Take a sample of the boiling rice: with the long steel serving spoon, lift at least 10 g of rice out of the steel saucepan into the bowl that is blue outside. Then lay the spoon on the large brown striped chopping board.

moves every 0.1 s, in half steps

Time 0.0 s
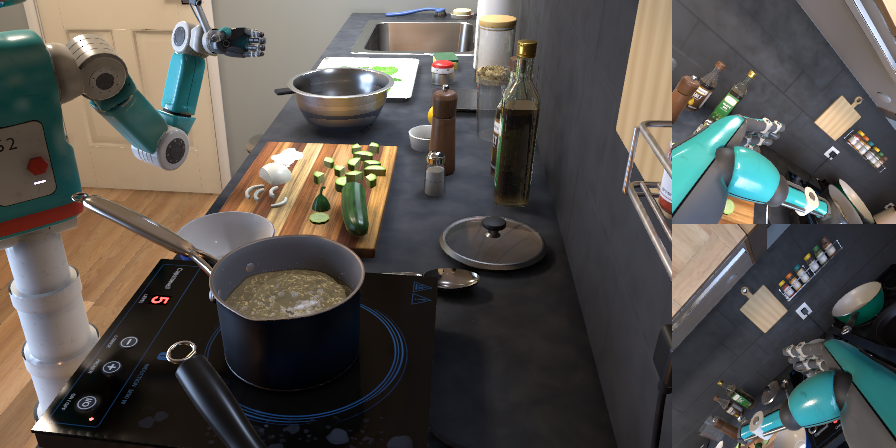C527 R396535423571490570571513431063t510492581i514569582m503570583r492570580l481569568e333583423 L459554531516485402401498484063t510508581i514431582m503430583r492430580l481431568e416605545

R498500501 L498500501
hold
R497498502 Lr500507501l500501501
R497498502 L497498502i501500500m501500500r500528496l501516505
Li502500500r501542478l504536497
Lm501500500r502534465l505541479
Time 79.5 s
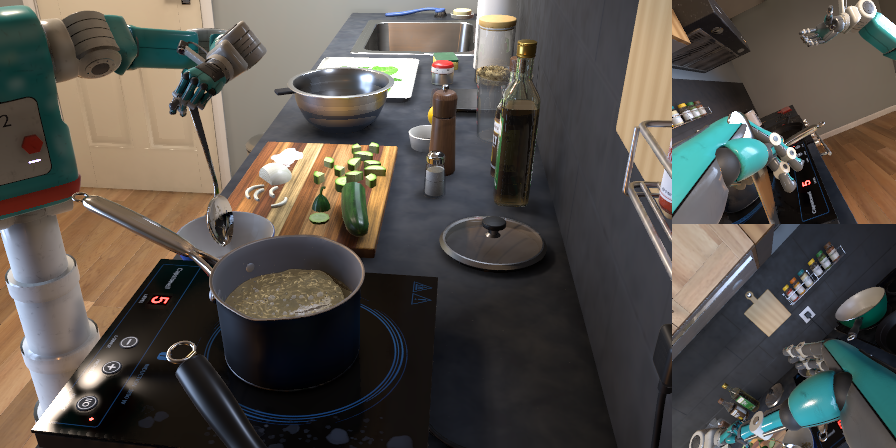C527 R396526423571490570571513431063t510492581i514569582m503570583r492570580l481569568e327570423 L442566476443570458495548588000t510449572i512478577m501487571r493471536l485472534e442564552

hold
hold
hold
hold
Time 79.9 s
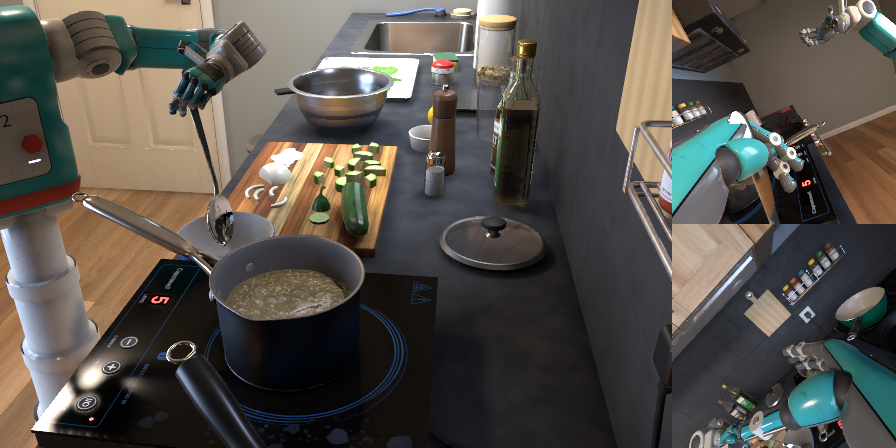C527 R396526423571490570571513431063t510492581i514569582m503570583r492570580l481569568e327570423 L442566476443570458495548588000t510449572i512478577m501487571r493471536l485472534e442564552

hold
hold
L488500515492506491500
L475500532480512479500
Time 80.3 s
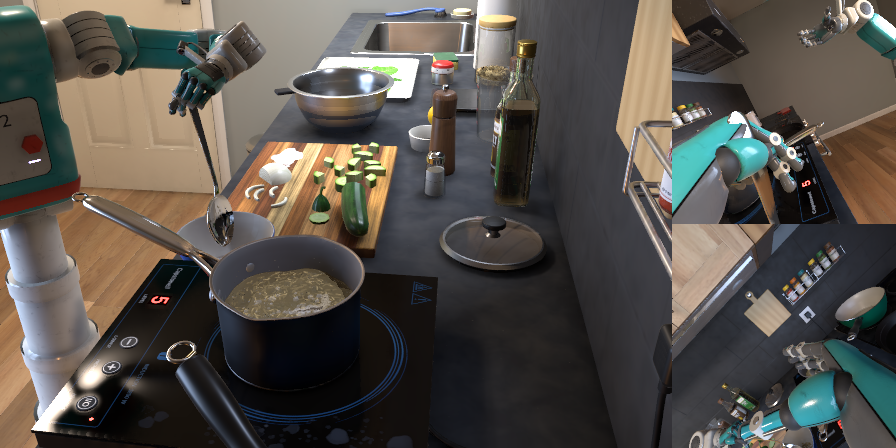C527 R396526423571490570571513431063t510492581i514569582m503570583r492570580l481569568e327570423 L441566477444571458497550587000t510449572i512478577m501487571r493471536l485472534e441565553

L462506553465522465500
L456514569455530453500e435564521
L459522560448530445500e436562511
L470528539446526442500
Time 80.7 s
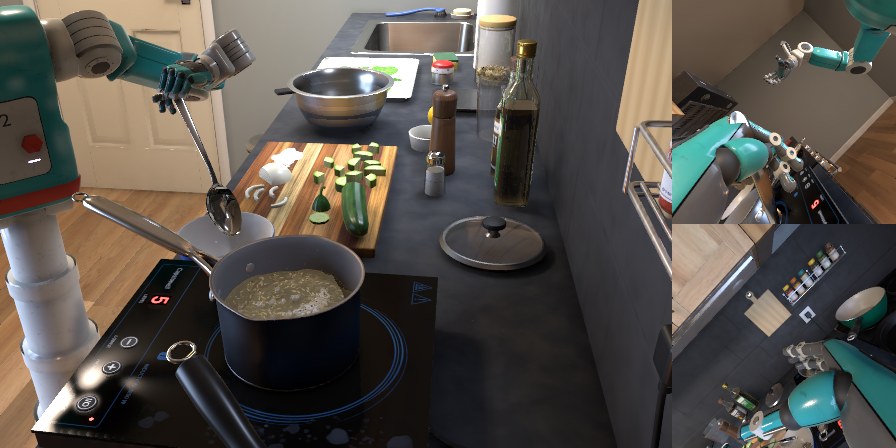C527 R396526424571490570571513431063t510492581i514569582m503570583r492570580l481569568e327570423 L434569488458571444531570565000t510449572i512478577m501487571r493471536l485472534e428578557

L485530502447518441500
L499526468451510443500i495509493
L511516437459504452500
L521504415469500465500
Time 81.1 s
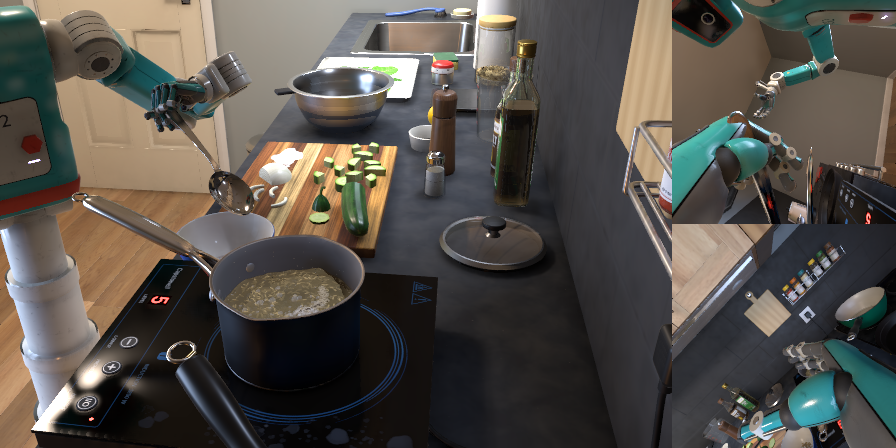C527 R396526423571490570571513431063t510492581i514569582m503570583r492570580l481569568e328570423 L434575482479560423564568535000t510449572i512477578m501487571r493471536l485472534e426588550

L529488398480496479500i494510492
L533476389492492491500e583474433
L528472389502490499500
L523472395508490505500
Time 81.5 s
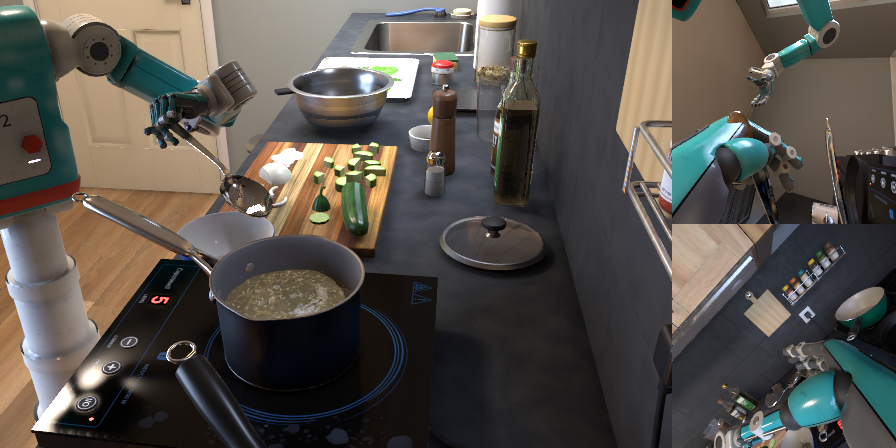C527 R396526423571490570571513431063t510492581i514569582m503570583r492570580l481569568e327570423 L440571458487555418569565532000t510449572i513477578m501487571r493471536l485472534e442584535

L513474403512492512500
L508476409516494514500
L505480420517494516500
L503484432516494514500
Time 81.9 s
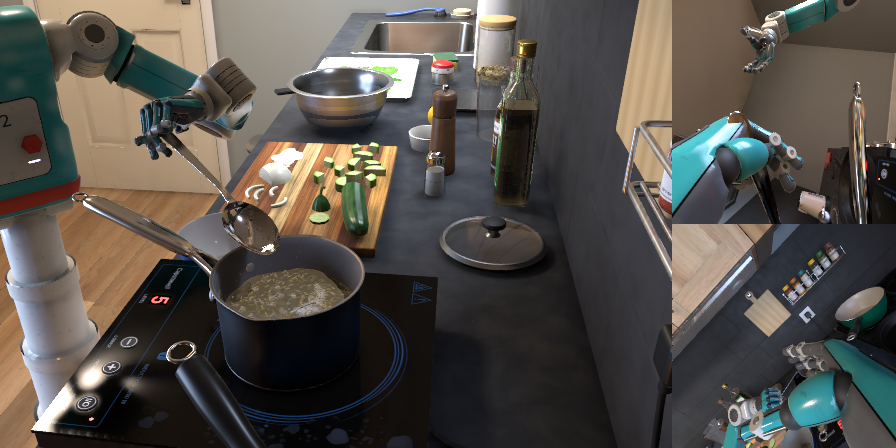C527 R396526423571490570571513431063t510492581i514569582m503570583r492570580l481569568e327570423 L443567438485563423562567542000t510449572i513477578m501487571r493471536l485472534e449579517

L502488457511496510500i494510492
L501492478505498504500
hold
L498498501
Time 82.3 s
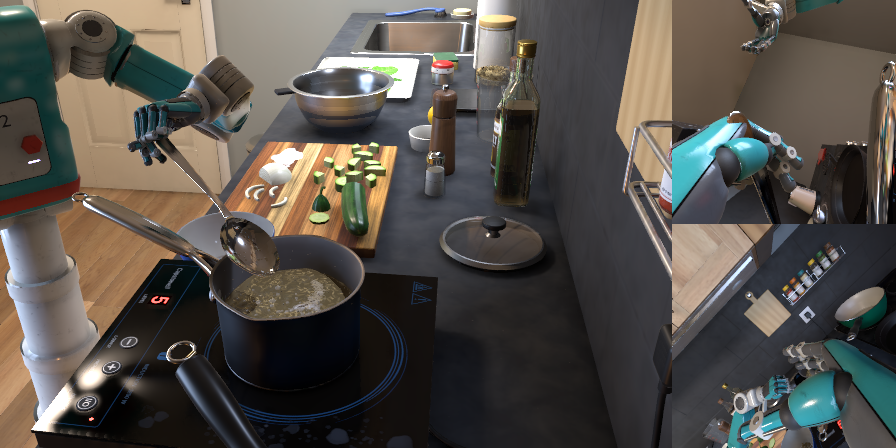C527 R396526423571489570571513431063t510492581i514569582m503570583r492570580l481569568e327570423 L443565431483566427558567547000t510449572i513477578m501487571r493471536l485472534e450577510

hold
hold
L499498503
hold
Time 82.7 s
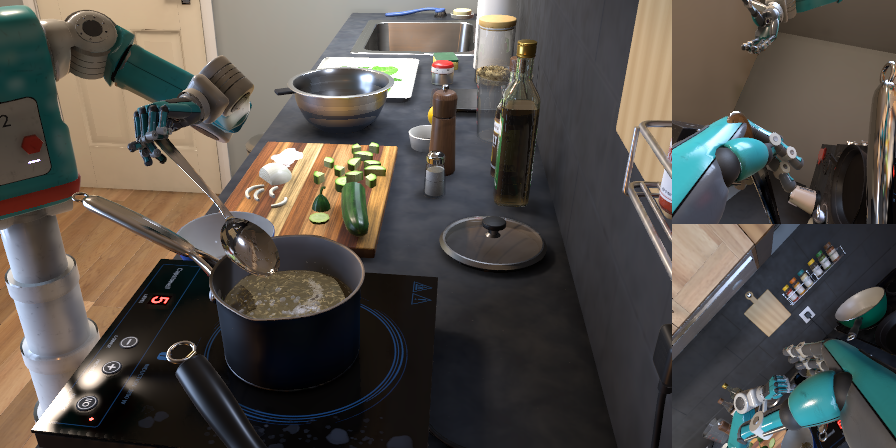C527 R396526423571490570571513431063t510492581i514569582m503570583r492570580l481569568e327570423 L443565431483566427558567547000t510449572i513477578m501487571r493471536l485472534e450577510

L499498503
hold
L499498503
hold
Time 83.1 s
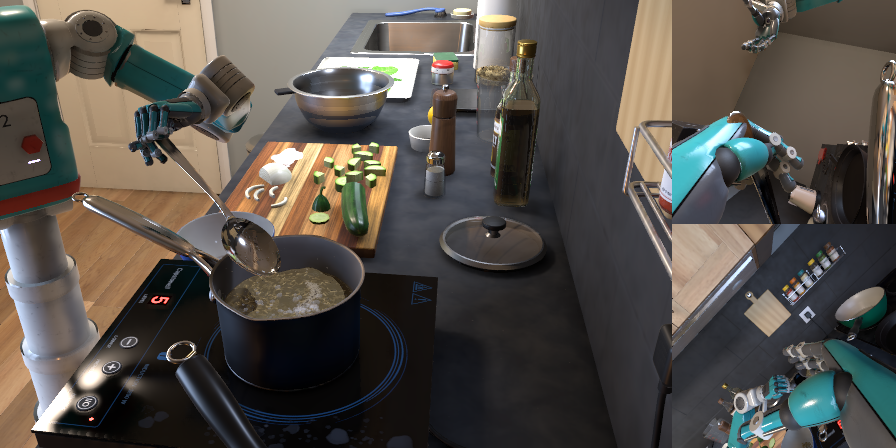C527 R396526423571490570571513431063t510492581i514569582m503570583r492570580l481569568e327570423 L443565431483566427558567547000t510449572i512477578m501487571r493471536l485472534e450577510

hold
hold
L503492493512500512500
L507484481524500523500
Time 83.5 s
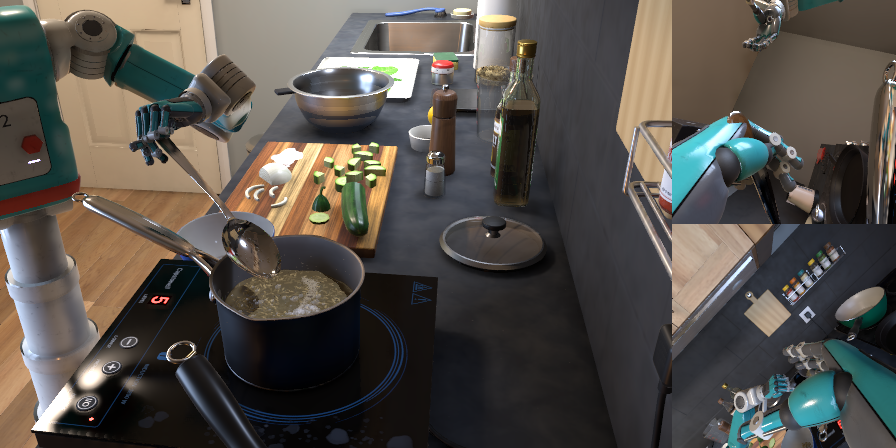C527 R396526423571490570571513431063t510492581i514569582m503570583r492570580l481569568e327570423 L444565430481568429556567549000t510449572i512477578m501487571r493471536l485472534e450576508

L513484471532500530500
L519488465534500533500
L521494466533500531500
L519502470530500526500
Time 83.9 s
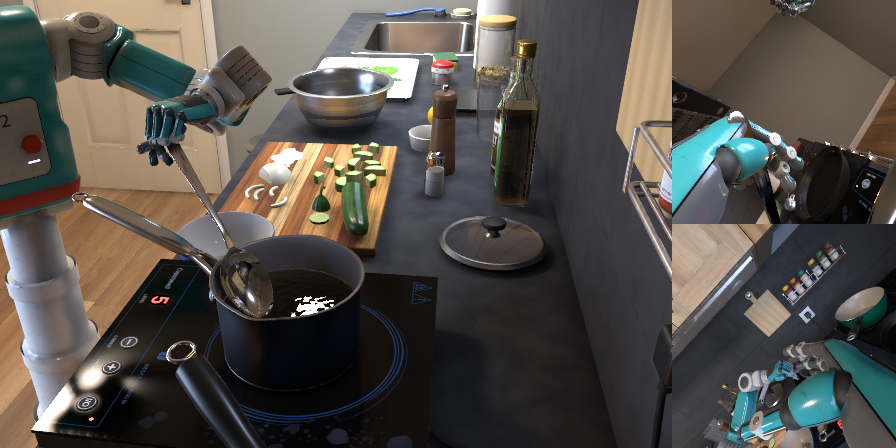C527 R396526423571489570571513431063t510492581i514569582m503570583r492570580l481569568e327570423 L448563423463577447540564566000t510449572i512477578m501487571r493471536l485472534e450569497

L515510475524500520500
L512518481518498517500
L505524490
L499528498499500498500
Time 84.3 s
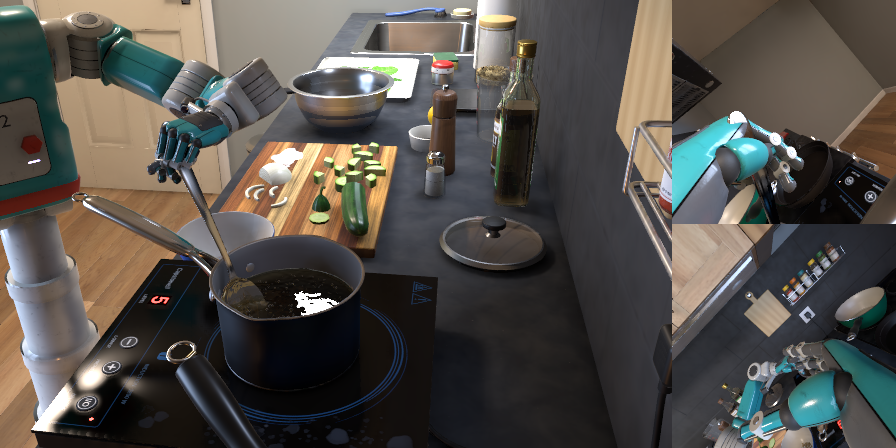C527 R396526423571489570571513431063t510492581i514569582m503570583r492570580l481569568e327570423 L450567418454578458532559574000t510449572i512477578m501487571r493471536l485472534e448565489

L495530503488500488500
L493532504483498484500
L496530498483496484500
L499528494486492485500
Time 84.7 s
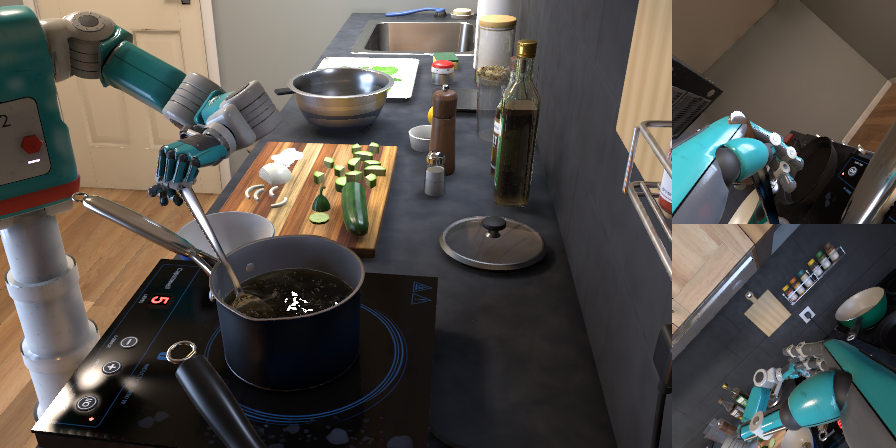C527 R396526423571490570571513431063t510492581i514569582m503570583r492570580l481569568e327570423 L450574418462578450537563568000t510449572i512477578m501487571r493471536l485472534e447570491

L500524493487490487500
L503522493488490488500
L505520497489492490500
L506518506492494491500
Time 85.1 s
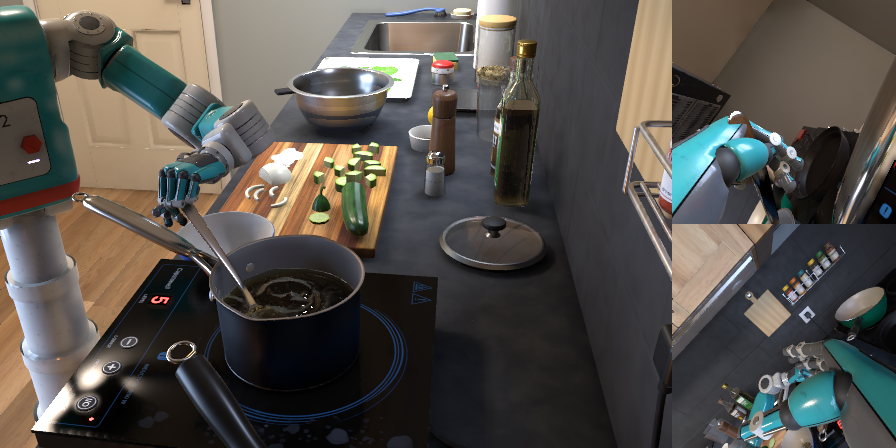C527 R396526423571489570571513431063t510492581i514569582m503570583r492570580l481569568e327570423 L451579415473575440538565565000t510449572i512477578m501487571r493471536l485472534e446575493

L499512522488498488500
L491504538487504487500
L485490549492506491500e512512542
L484476550498508497500e515498540
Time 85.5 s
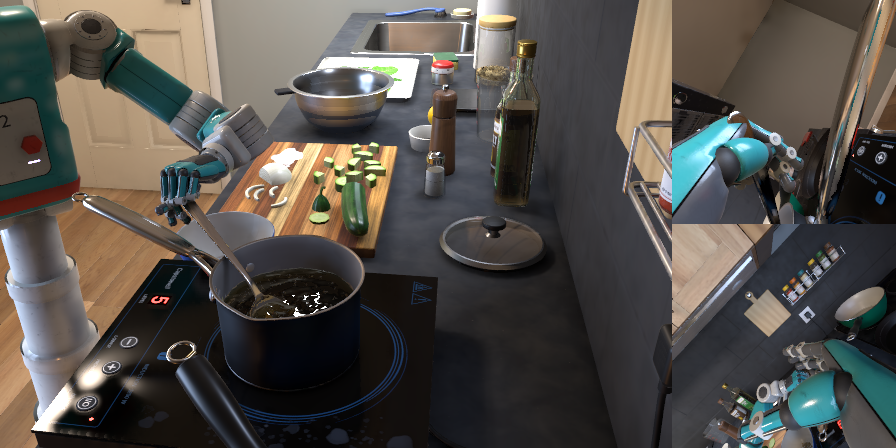C527 R396526423571489570571513431063t510492581i514569582m503570583r492570580l481569568e327570423 L450580421478573435545567560000t510449572i512477578m501487571r493471536l485472534e447579501

L488462538511508510500
L496450524521508522500
L503448512526506527500
L508454505527506526500
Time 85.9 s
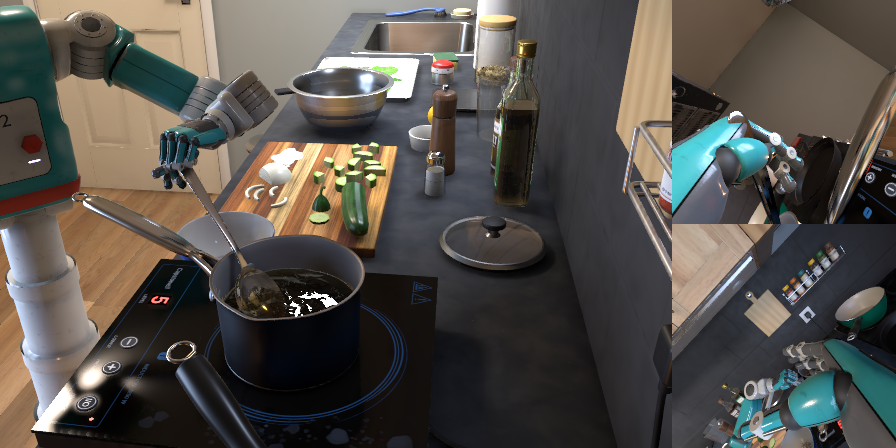C527 R396526423571490570571513431063t510492581i514569582m503570583r492570580l481569568e327570423 L449571427465577446540564566000t510449572i512477578m501487571r493471536l485472534e451573502

L515470491527504526500
L521488480524500523500
L511506487511500510500
L499520498494500494500
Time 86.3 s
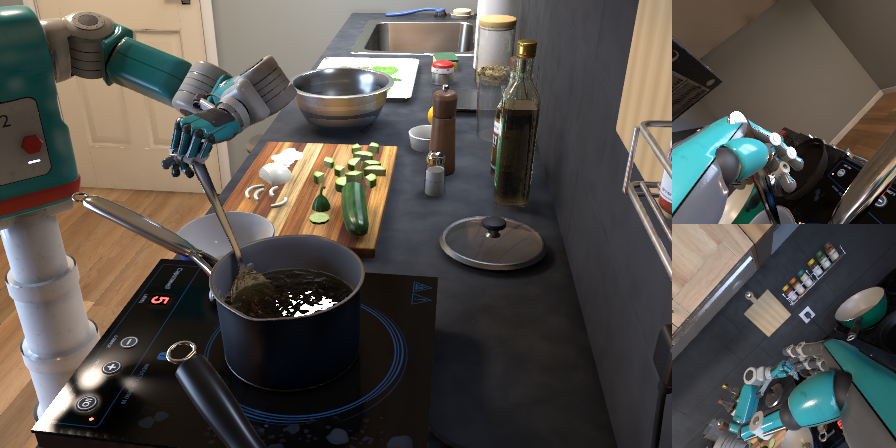C527 R396526423571489570571513431063t510492581i514569582m503570583r492570580l481569568e327570423 L453568424453578459532558575000t510449572i512477578m501487571r493471536l485472534e450566494

L494528506483500484500
L494532509480500482500
L499530503483500484500
L504528495486500485500
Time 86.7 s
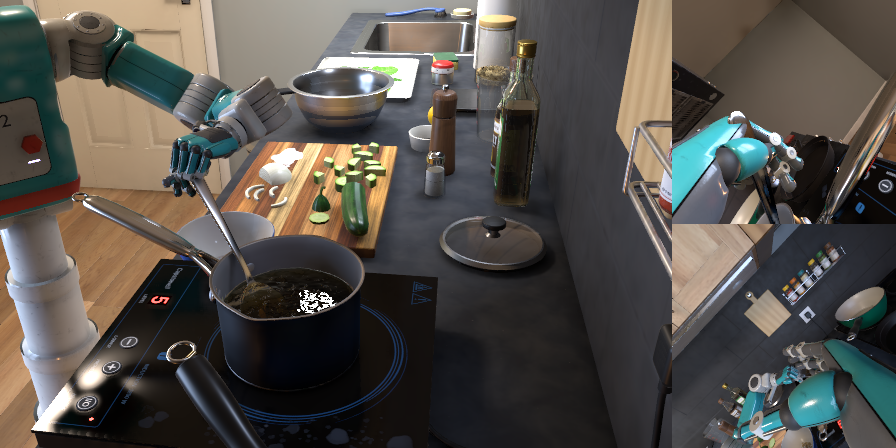C527 R396526423571490570571513431063t510492581i514569582m503570583r492570580l481569568e327570423 L452574424462577449539563567000t510449572i512477578m501487571r493471536l485472534e449572497

L506526491487500487500
L507524493487500489500
L509524495487500489500
L510524494488500488500
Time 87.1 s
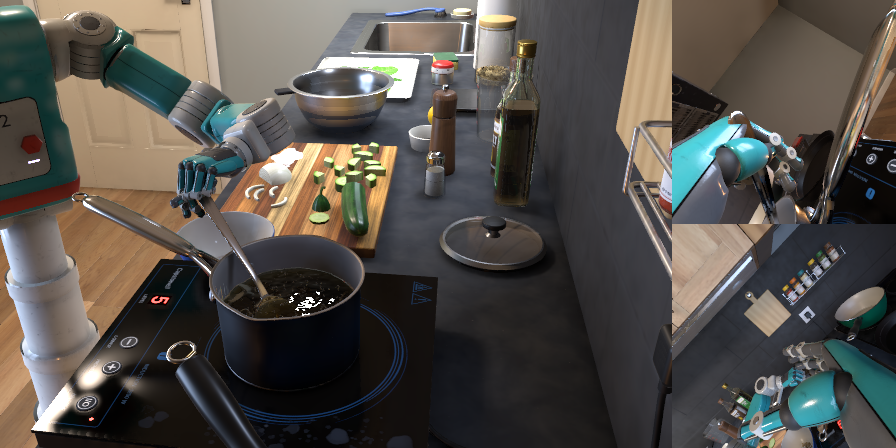C527 R396526423571489570571513431063t510492581i514569582m503570583r492570580l481569568e327570423 L455580422469575441545566560000t510449572i512477578m501487571r493471536l485472534e448574496

L507522493489500490500
L507522496489498490500
L503520498490498492500
L502514499491500494500
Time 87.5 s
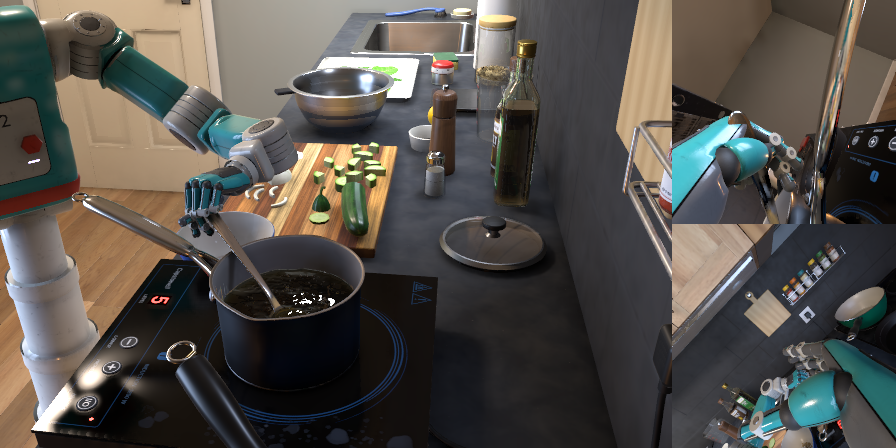C527 R396526423571489570571513431063t510492581i514569582m503570583r492570580l481569568e327570423 L457585420475572435550567555000t510449572i512478578m501487571r493471536l485472534e446575494

L499506503494500494500
L496502505495500496500
L495500508494500494500
L492498510493500493500
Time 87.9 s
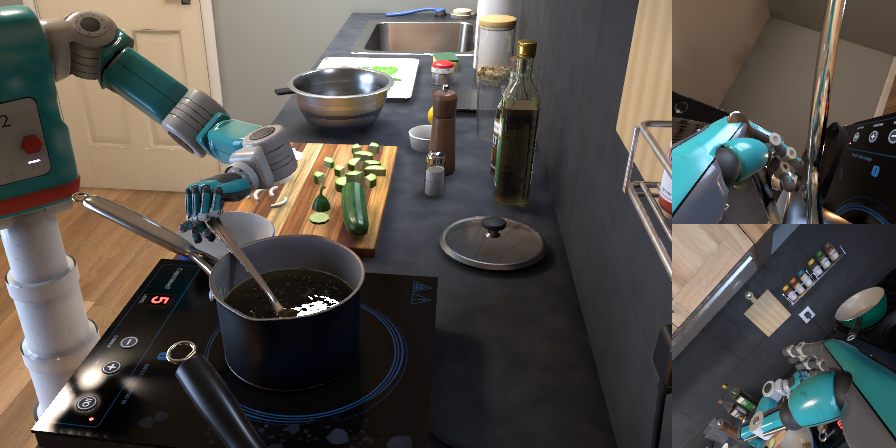C527 R396526423571489570571513431063t510492581i514569582m503570583r492570580l481569568e327570423 L457586420478570432553567552000t510449572i512478578m501487571r493471536l485472534e445577494

L490498511491500494500
L490500511490500492500
L491500512489500490500
L493500511489500490500
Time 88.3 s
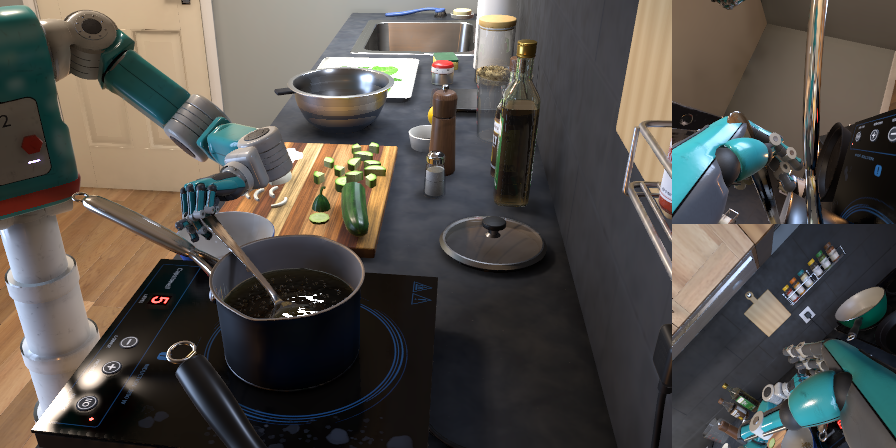C527 R396526423571490570571513431063t510492581i514569582m503570583r492570580l481569568e327570423 L456586421482566427557567547000t510449572i512478577m501487571r493471536l485472534e445580498

L492502510489500490500
L491504508488500488500
L491504508488500488500
L494502509489500490500
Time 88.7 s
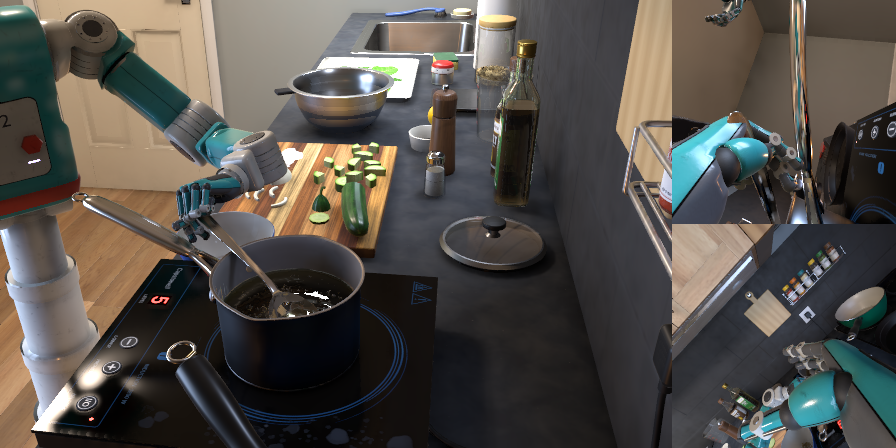C527 R396526423571490570571513431063t510492581i514569582m503570583r492570580l481569568e327570423 L454587423487561422562567542000t510449572i512478577m501487571r493471536l485472534e444583500

L494502509489500490500e501504506
L494500509489500490500
L494492509490500492500
L490482511494500494500
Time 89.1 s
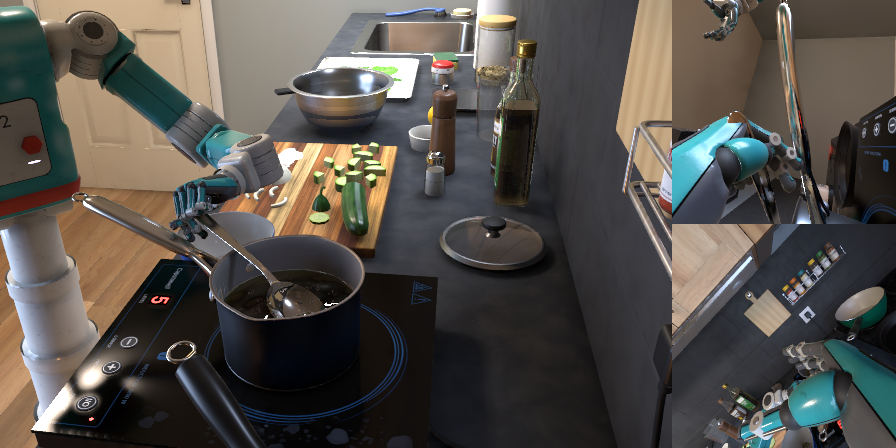C527 R396526423571490570571513431063t510492581i514569582m503570583r492570580l481569568e327570423 L454587424491556417566565537000t510449572i512478577m501487571r493471536l485472534e444584503

L488476515495500496500
L485474518
L483474522498500497500
L481476523498500497500
